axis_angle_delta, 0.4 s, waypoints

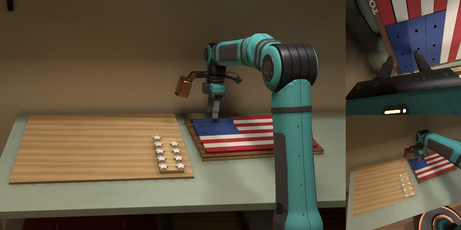R 744 305 62, -9 -1 -100, -93 -36 8, 56. Camera -910 201 823, 89 14 -43, 17 -98 5

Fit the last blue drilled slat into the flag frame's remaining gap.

position: 0.0 0.0 0.5; rotation: -0.03 -1.00 0.00 1.2; gripper: 1.6
